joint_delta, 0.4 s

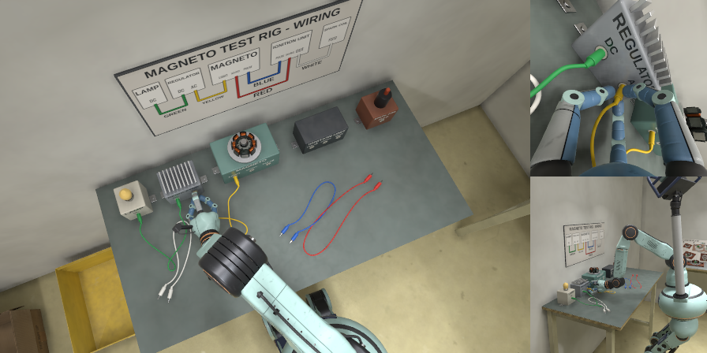R joints -28 46 121 31 -65 53, 545 195 860, 93 0 -37, 18 -87 46, 13, tips 0 -14 145, 14 7 144, -12 6 144. Torso joints 259. Base. Camera 180 115 2003, 29 -13 -95, -38 -93 1

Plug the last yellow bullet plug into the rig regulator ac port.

R494484519508508499499t500500500i500500500m500500500 B500500500
